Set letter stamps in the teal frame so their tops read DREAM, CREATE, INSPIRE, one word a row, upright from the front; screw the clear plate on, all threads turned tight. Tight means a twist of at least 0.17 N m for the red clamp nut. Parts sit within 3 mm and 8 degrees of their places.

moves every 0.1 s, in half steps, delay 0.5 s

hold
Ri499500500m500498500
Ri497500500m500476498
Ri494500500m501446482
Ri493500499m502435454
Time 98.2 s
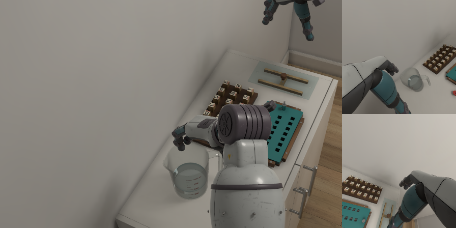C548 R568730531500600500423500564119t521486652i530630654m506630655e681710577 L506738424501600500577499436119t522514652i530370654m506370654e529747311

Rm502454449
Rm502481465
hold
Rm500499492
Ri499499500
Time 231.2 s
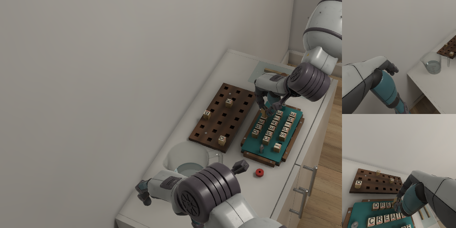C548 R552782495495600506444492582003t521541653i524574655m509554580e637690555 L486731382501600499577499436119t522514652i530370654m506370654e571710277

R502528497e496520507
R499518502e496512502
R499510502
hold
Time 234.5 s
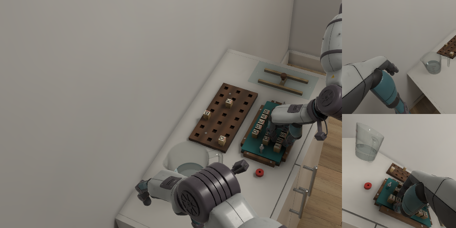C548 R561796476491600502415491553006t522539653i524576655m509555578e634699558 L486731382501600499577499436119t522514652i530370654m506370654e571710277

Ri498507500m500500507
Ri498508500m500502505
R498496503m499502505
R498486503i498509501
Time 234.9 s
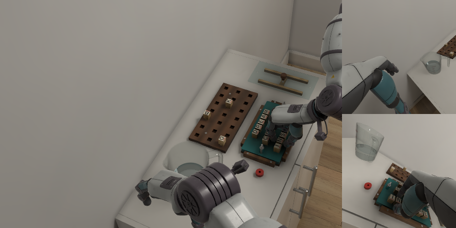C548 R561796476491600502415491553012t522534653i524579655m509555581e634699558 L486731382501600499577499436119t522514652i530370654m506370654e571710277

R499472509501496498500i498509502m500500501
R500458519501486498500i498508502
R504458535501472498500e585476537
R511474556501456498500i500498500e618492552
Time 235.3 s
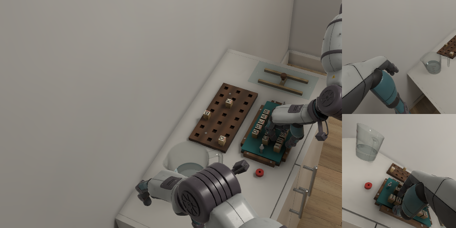C548 R561796476491600502415491552015t522531653i523581654m509554590e634699558 L486731382501600499577499436119t522514652i530370654m506370654e571710277

R514492569499446497500i501495499e639510560
R513498575499444497500i501495499e642538562
R511500574499444497500e631552553
R512502573499446497500e613532533
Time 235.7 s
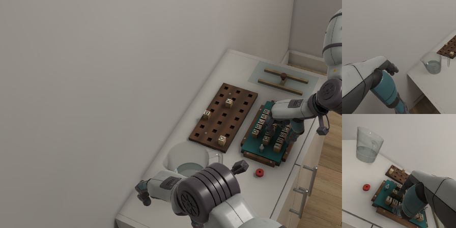C548 R561790478492600503413491549020t522531653i522589655m509555593e639696560 L486731382501600499577499436119t522514652i530370654m506370654e571710277

R512502566499448497500e589502514
R510500557499454497500
R506498552500458500500
R506498552500460500500
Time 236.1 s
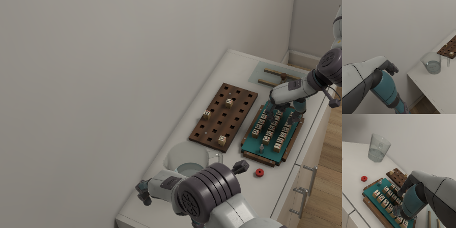C548 R563786491493600502401493515019t522531653i523586655m509554593e666698571 L486731382501600500577499436119t522514652i530370654m506370654e571710277

R506502552499462497500e536546517
R507500551499462497500e529580522
R509502555501456498500e526600523
R510502560501452498500e514590515
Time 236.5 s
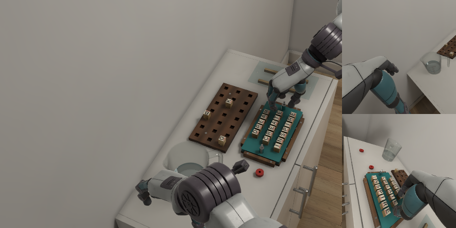C548 R566787505494600500403495477018t522531653i523586655m509554593e685701575 L486731382501600499577499436119t522514652i530370654m506370654e571710277

R512502566502448497500
R509498571502444497500
R510498572502442497500
R510500572502442497500e461516500
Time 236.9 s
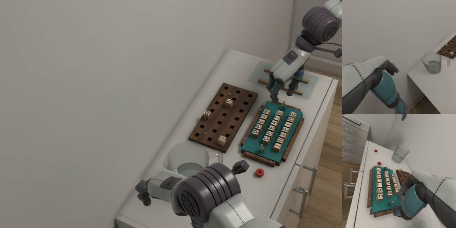C548 R567786516495600499413495450018t522531653i523585655m509554593e693710578 L486731382501600499577499436119t522514652i530370654m506370654e571709277

R510504569503446495500
R508508561503456495500
R507518546502470497500
R502518524504486498500
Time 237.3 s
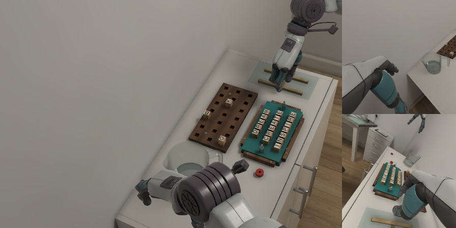C548 R570786531496600499438497422018t522531653i523585655m509554593e694725581 L486731382501600499577499436119t522514652i530370654m506370654e571710278

R500520507
R500512500
R500506500
hold
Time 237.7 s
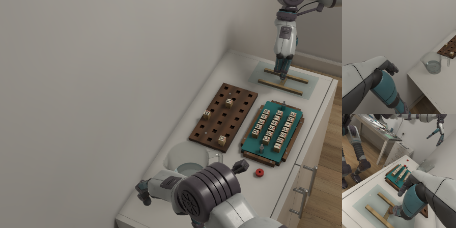C548 R572787545498600498471498404018t522531653i523585655m509554593e687729581 L486731382501600499577499436119t522514652i530370654m506370654e571709277

hold
hold
R501510498
R499522497501500498500e496500500
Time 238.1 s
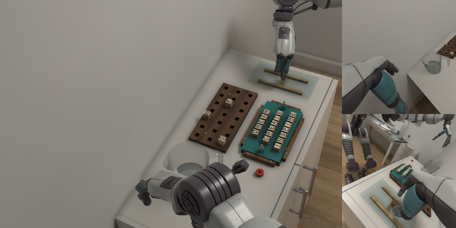C548 R572791548499600499477499403018t522531653i523585655m509554593e685730581 L486731382501600499577499436119t522514652i530370654m506370654e571710277

R501528498
R500522500
R500516500
R500508500
hold
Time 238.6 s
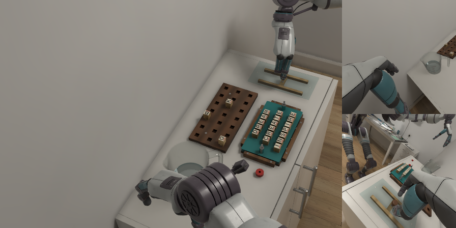C548 R572792548499600500477500403018t522531653i523585655m509554593e685731581 L486731382501600499577499436119t522514652i530370654m506370654e571709277

hold
hold
Rt500503500i500497500
Rt500506500i501493500
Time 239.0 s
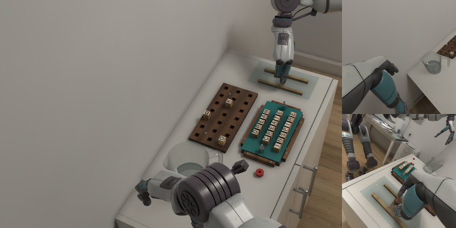C548 R572797548500600500477500403018t522531653i523585655m509554593e685732581 L486731382501600499577499436119t522514652i530370654m506370654e571710277

Rt500509500i501491500
Rt500510500i501490500
Rt500501500i500498500
Rt500502498i500497498m500500498
Rt501507497i501492497m500499496
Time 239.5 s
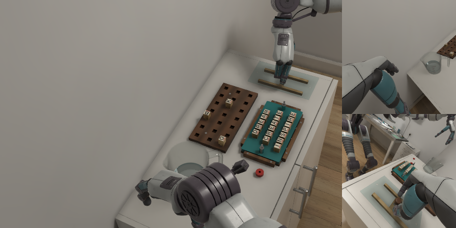C548 R572797548500600500477500403016t522533653i523584655m509554593e685732581 L486731382501600499577499436119t522514652i530370654m506370654e571710277

Rt501509497
R500492500t501510498i502491498m500500496
R500482500m500500496
R500464500i501490497m500500496
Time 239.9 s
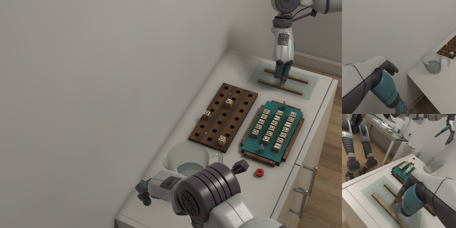C548 R572797548500600500477500403007t522538653i524577655m509554592e685732581 L486731382501600499577499436119t522514652i530370654m506370654e571710277

R500442500t501510498m500500496e501470498
R498426492500508500500m500500496
R495426478500524500500
R489446461500540500500t501510497m500501497
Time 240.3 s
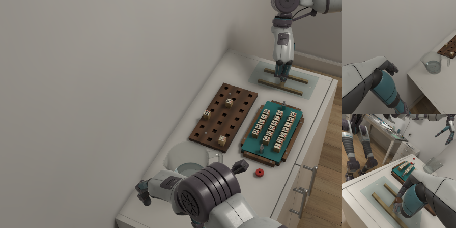C548 R572796548500600500477500403005t522540652i524576654m509554587e685732581 L486731382501600499577499436119t522514652i530370654m506370654e571710277

R483472443500552500500e529472499 Le499500502
R481492430500556500500e529470499
R482498426499558502500m500501498e521470496
R480498425499560502500e516464496
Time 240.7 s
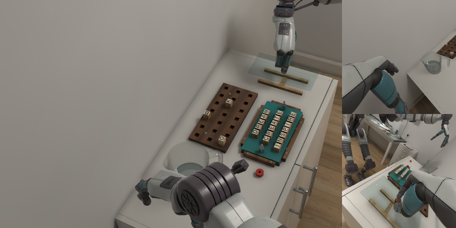C548 R572784547500600500473500404005t522540653i524576654m509554582e686727580 L486731382501600499577499436119t522514652i530370654m506370654e571709277

R481500428499558502500e504454493
R481500430499556502500
R482500433499552502500
R483502436499550502500
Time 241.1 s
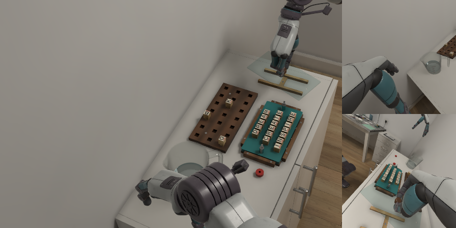C548 R569778534501600500439501421005t521540653i524576654m509555580e690721580 L486731382501600499577499436119t522514652i530370654m506370654e571709277

R483500439501550503500e465478493
R483500439501550503500e453516500
R483500436501552503500e435516496
R479500431500556500500
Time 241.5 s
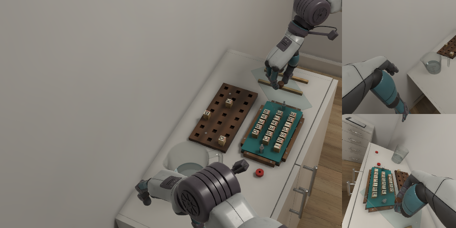C548 R564778519501600499412501453005t521540653i524576654m509556578e690711578 L486731382501600499577499436119t522514652i530370654m506370654e571709277

R479504434500550500500
R483514443502536501500
R491522464502522501500
R498524485
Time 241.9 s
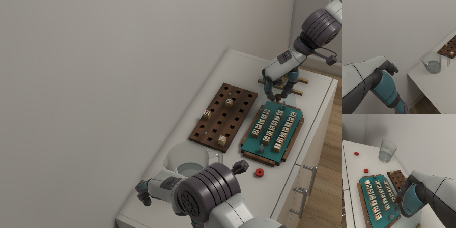C548 R561778506500600498401500488005t521540653i524576654m509556578e682707577 L486731382501600499577499436119t522514652i530370654m506370654e571709277

R501518498
R502510501
R500504500
hold
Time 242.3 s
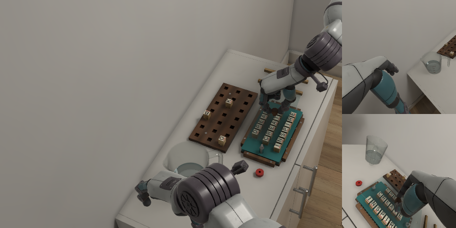C548 R557780493500600498402500520005t521540653i524576654m509556578e664706573 L486731381501600499577499436119t522514652i530370654m506370654e571709277

hold
hold
hold
R500498500500502500500
